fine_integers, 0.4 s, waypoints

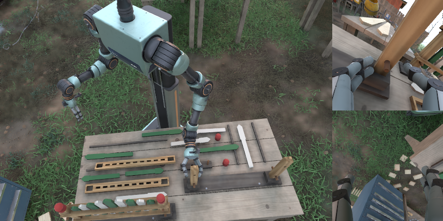R 427 -308 179, 20 -14 -97, -2 99 -14, 126, tips 0 -75 146, 12 74 147, -12 74 147. L 237 515 90, 73 66 -18, 65 -59 47, 58, tips 0 39 146, 12 -36 147, -12 -35 147. Base. Camera 576 738 1323, -38 -42 -82, -65 75 -8
42705,-30836,17887,-493,29326,-2075,12610,0,-7489,14559,1152,7363,14674,-1151,7363,14674,23720,51546,8962,-18825,-13379,-19056,5780,0,3942,14597,1152,-3563,14717,-1151,-3534,14726,0,0,0

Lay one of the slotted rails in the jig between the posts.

42715,-30828,17883,-492,29318,-2074,12610,0,-7487,14559,1151,7360,14675,-1152,7360,14675,23646,51379,8891,-18822,-13377,-19060,6477,0,4172,14583,1152,-4083,14686,-1152,-4036,14695,-1,3,-1
